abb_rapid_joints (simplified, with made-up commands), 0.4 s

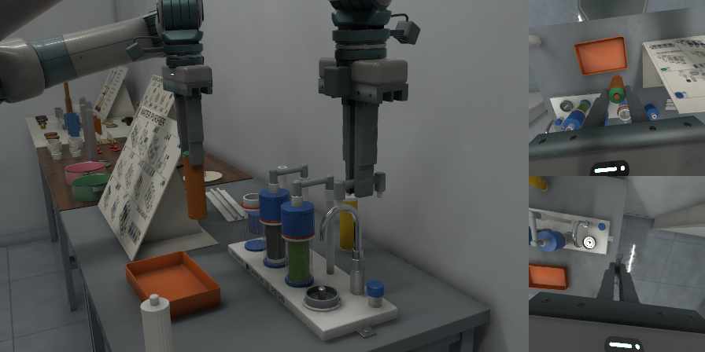R joints 121 25 -124 79 -59 77 24, 694 -197 254, 0 0 -100, 30 -95 0, 10. L joints 101 35 -84 123 104 -95 109, 478 123 236, 0 0 -100, -34 94 0, 36. Torso joints 629. Base. Camera 477 -868 468, 13 95 -27, 99 -15 -4
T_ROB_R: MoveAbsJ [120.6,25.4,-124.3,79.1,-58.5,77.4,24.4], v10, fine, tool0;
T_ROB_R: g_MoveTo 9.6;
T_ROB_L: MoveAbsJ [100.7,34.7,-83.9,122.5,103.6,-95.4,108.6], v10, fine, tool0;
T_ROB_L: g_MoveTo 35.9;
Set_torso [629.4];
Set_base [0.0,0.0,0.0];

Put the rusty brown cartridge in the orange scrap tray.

T_ROB_R: g_MoveTo 0.3;
T_ROB_L: MoveAbsJ [95.9,30.1,-85.3,133.9,99.2,-91.8,108.8], v300, fine, tool0;
T_ROB_L: g_MoveTo 28.1;
